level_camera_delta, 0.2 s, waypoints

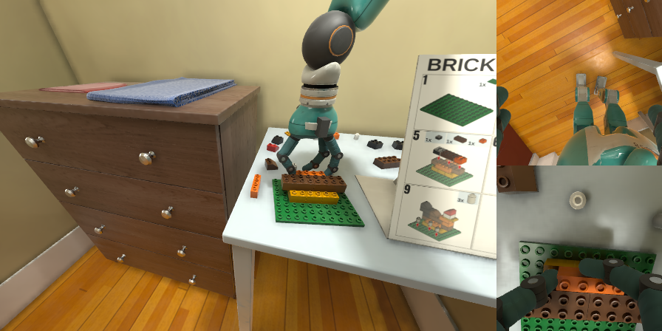R 127 211 311, 3 100 1, 100 -4 9, 36, tips 0 -26 143, 12 8 140, -12 47 146. L -265 -132 -16, 0 100 0, 70 0 72, 126, tips 0 75 145, 12 -74 147, -12 -74 147. Base. Head -46 32. Camera 256, 0 53 85, 100 0 0

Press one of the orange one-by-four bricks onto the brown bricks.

R504510497499501500485t500526490i500499500m500459493 L501499501500500500500 B500500500 E501500
